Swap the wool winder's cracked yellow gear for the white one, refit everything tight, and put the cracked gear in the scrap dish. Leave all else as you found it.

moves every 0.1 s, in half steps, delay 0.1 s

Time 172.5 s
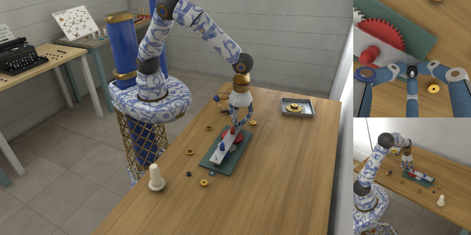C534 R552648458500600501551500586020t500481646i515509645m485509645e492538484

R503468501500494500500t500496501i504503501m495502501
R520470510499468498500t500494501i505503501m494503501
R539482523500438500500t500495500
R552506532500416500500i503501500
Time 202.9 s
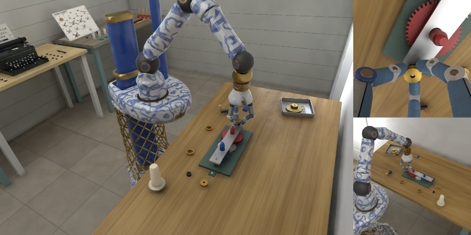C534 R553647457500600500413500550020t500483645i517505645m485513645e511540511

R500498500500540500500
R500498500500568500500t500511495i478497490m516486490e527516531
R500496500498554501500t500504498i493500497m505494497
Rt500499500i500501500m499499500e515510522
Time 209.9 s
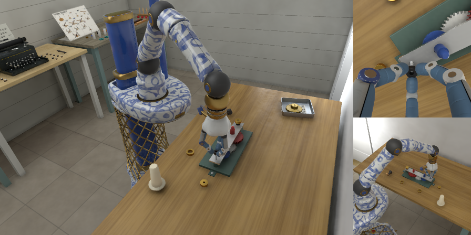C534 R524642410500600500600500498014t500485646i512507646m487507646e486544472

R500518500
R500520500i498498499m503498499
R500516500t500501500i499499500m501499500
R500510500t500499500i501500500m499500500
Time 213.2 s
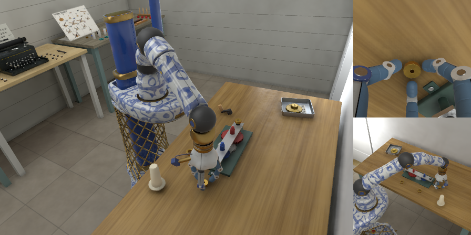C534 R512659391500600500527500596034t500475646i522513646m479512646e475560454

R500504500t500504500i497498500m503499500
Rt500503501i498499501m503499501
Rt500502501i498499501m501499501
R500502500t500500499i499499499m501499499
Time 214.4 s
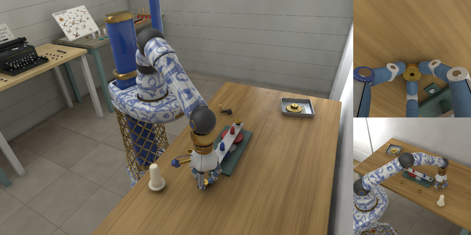C534 R512659391500600500527500596022t500480645i517510645m484509645e475560454

R519446526502452499500
R527436538502430499500
R531438545500418500500
R532444549500416500500
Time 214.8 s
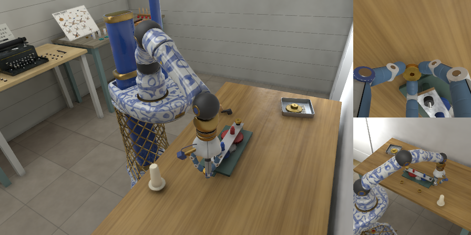C534 R516648397500600500493500600022t500480645i517510645m484509646e473554458

R531458545502420499500
R530472541502426499500e465500496
R522488531502442499500e446522475
R512504519500464500500e452530469
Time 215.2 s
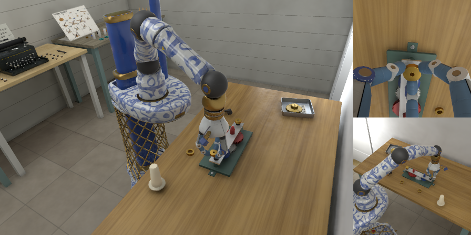C534 R522639407500600500438500579022t500480645i517510645m484509646e469549462

R507510510500482500500e472524477
hold
hold
R500500500
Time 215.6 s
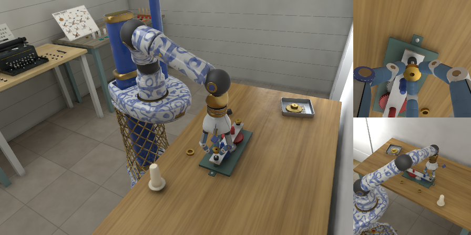C534 R524640409500600500425500566022t500480645i517510645m484509646e463553457

hold
R500506500t500510496i488493494m514492493
R500516500t500512495i485491492m516491491
R500520500
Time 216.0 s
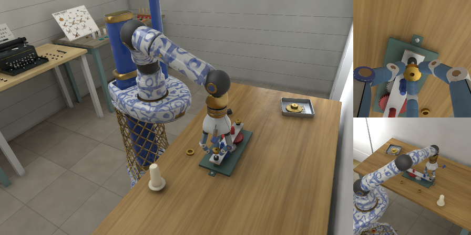C534 R524641409500600500425500567022t500481645i517509645m484509645e463554457

R500516500m516490491
R500512500
R500510500
R500506500499512498500
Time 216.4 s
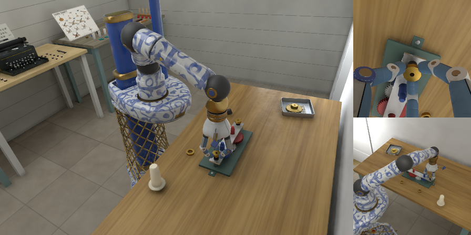C534 R524644409500600500425500567021t500481645i517509645m484509645e463555456

R500504500499536498500
R500500500500566500500
R502500499500594500500i484493492m515488490
R502500499500610500500
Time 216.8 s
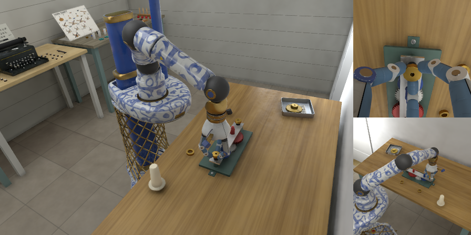C534 R524645409500600500453500588021t500482645i517508645m485510645e464554457

R500500500500616500500
R502500499500618500500i483494492
R502500499500618500500
R502500499500618500500
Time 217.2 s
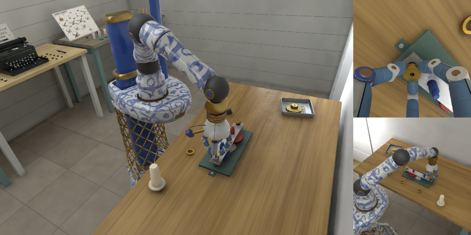C534 R524645409501600500537500593021t500481645i517508645m485510645e469550461

R500500500500616500500
R502500499500616500500
R502500499500618500500i483495492m514488491
R500500500502618499500
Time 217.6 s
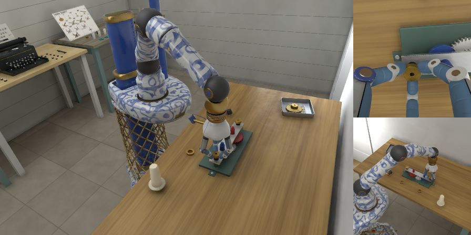C534 R524645409500600499598500521021t500481645i517508645m485509645e477547465

R500500500502616499500
R500500500500616500500
R502500499501616502500e523498512
R499500498500618500500
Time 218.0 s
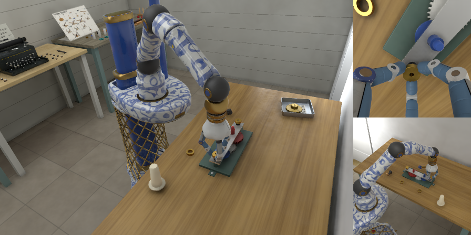C534 R524645409501600500585499448021t500481645i516509645m484509645e481546468

R499500498500618500500
R500500500500618500500
R500500500500616500500
R500500500498616501500
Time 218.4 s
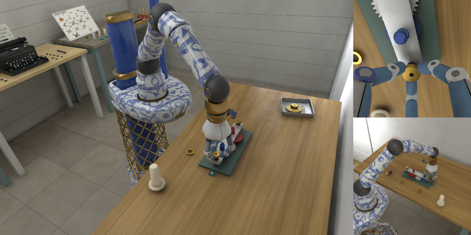C534 R524645409501600500504500400021t500481645i516509645m484509645e487545471

R500500500499618503500
R500500500500616500500
R500500500500616500500
R500500500500616500500m517490490
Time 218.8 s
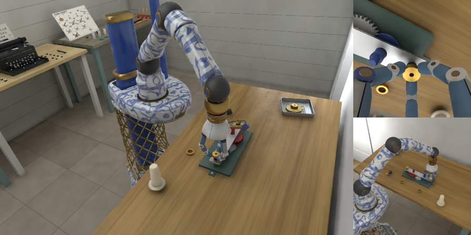C534 R524645409501600500426501432021t500481645i515509645m483509645e493546474

R500500500498618501500
R500500500498618501500
R500500500500616500500
R500500500500616500500
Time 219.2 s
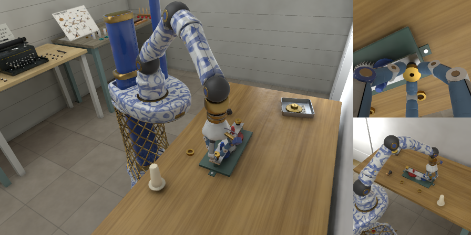C534 R524645409501600500400501502021t500481645i515509645m484509645e498546477

R500500500501618502500e522508510
R502500499501616502500
R502500499498616501500
R502500499498604501500t500506498i492497497m509494496e542518520
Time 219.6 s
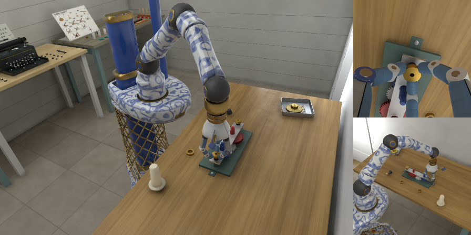C534 R524645409500600500437500578021t500482645i516509645m484510645e503548479

R498504501501582502500t500499500i500499500m500499500e570542528
R500502500t500499500i501500500m499500500e577554532
R502500499500486500500t500498500i501501500m499500500e544532520
R502500499500438500500t500498500i501502500m498500500
